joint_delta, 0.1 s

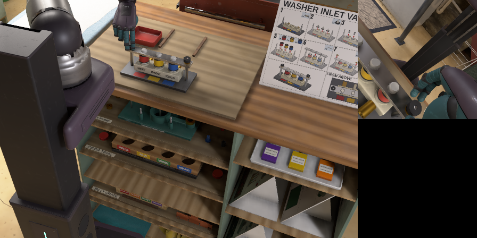R joints -38 81 -62 75 -132 -93 -41, 504 6 1001, 1 0 -100, -97 -25 -1, 30, tips 15 24 124, 24 69 125, 7 69 125, -10 40 66, -22 39 59. Torso joints 881. Base. Camera -692 -507 1856, 70 20 -68, 29 -96 3

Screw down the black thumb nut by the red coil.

R389493486591408677232490t500505500i500495500m500496500r500500500l500500500 B500500500
